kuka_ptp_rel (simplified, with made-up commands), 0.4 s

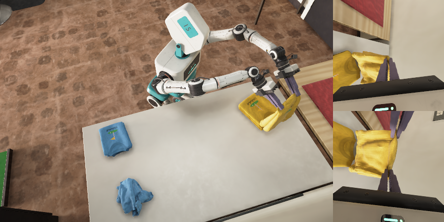R joints 123 2 -111 57 -105 65 -16, 737 -45 284, 84 -11 -53, 51 -17 85, 6. L joints 117 16 -106 48 -71 44 100, 782 83 287, 76 -37 -53, 50 -17 85, 7. Torso joints 201. Base. Camera 609 -847 1344, -32 37 -87, 82 56 -7

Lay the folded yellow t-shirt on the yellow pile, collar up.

R: PTP_REL {A1 -0.63, A2 -0.21, A3 -0.17, A4 -0.83, A5 -0.47, A6 -0.86, A7 0.17}
R: GRIP(4.4)
L: PTP_REL {A1 -0.93, A2 -0.54, A3 0.27, A4 -1.35, A5 0.23, A6 -0.25, A7 -1.04}
L: GRIP(5.3)
